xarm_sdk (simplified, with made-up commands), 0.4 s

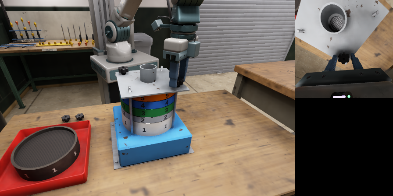R 631 -70 273, 0 -1 -100, -33 94 -1, 45. Base. Camera 942 -386 461, -72 48 -50, 55 83 1
arm.set_servo_cartesian([630.8, -69.8, 273.2, -179.4, 0.0, -160.8])
arm.set_gripper_position(347)
base.move(0.0, 0.0, 0.0)

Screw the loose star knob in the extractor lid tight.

arm.set_servo_cartesian([630.5, -70.3, 273.2, -179.8, -0.5, -107.5])
base.move(-0.1, 0.0, 0.0)
